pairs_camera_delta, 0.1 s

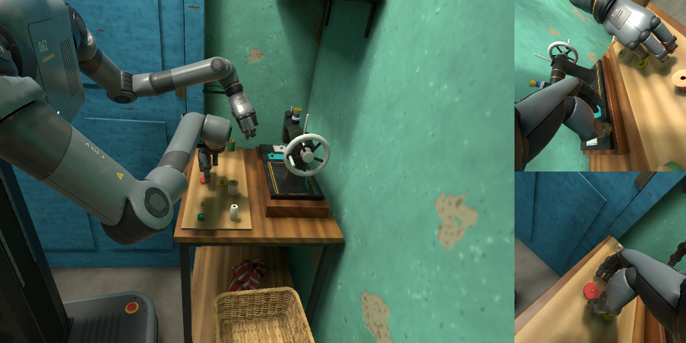R -168 4 965, -10 86 51, -26 -51 82, 48, tips 17 14 124, 26 79 125, 6 79 124, -13 40 67. L -40 -141 1059, 21 76 61, -43 -49 76, 31, tips 17 -22 123, 26 -70 124, 6 -71 124, -13 -40 67. Base. Camera 548, 10 -86 -50

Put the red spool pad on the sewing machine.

R: position x=-1 y=+5 z=+2 grip=-2 thumb thumb_x=+0 thumb_y=+2 thumb_z=+0 index index_x=+0 index_y=-1 index_z=+0 middle middle_x=+0 middle_y=-1 middle_z=+0 ring ring_x=+0 ring_y=+0 ring_z=-1 | L: grip=-1 thumb thumb_x=+0 thumb_y=+0 thumb_z=+0 index index_x=+0 index_y=+0 index_z=+0 middle middle_x=+0 middle_y=+0 middle_z=+0 ring ring_x=+0 ring_y=+0 ring_z=-1 | base forward=+0 left=+0 turn_left=+0.0
